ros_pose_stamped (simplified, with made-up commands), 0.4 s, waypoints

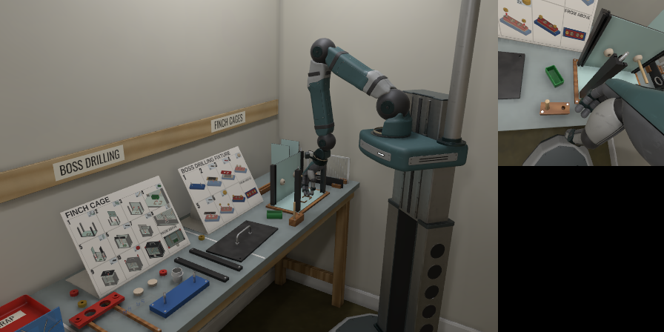R 281 -225 141, 14 39 -91, 13 -92 -37, 34, tips 15 23 124, 21 71 125, 4 72 126. Base. Camera 889 1299 798, -21 -93 -31, -97 23 -2
pose: {position: {x: 0.2805, y: -0.2253, z: 0.1415}, orientation: {x: -0.976, y: -0.051, z: -0.084, w: 0.194}}
gripper: {position: 0.0338}
thumb: {thumb_x: 0.0153, thumb_y: 0.0228, thumb_z: 0.1240}
index: {index_x: 0.0212, index_y: 0.0714, index_z: 0.1250}
middle: {middle_x: 0.0042, middle_y: 0.0718, middle_z: 0.1255}
base: {forward: 0.0000, left: 0.0000, turn_left: 0.000}

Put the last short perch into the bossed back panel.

pose: {position: {x: 0.3283, y: -0.2191, z: 0.1392}, orientation: {x: -0.951, y: -0.301, z: -0.065, w: 0.037}}
gripper: {position: 0.0340}
thumb: {thumb_x: 0.0149, thumb_y: 0.0218, thumb_z: 0.1241}
index: {index_x: 0.0211, index_y: 0.0710, index_z: 0.1252}
middle: {middle_x: 0.0044, middle_y: 0.0720, middle_z: 0.1255}
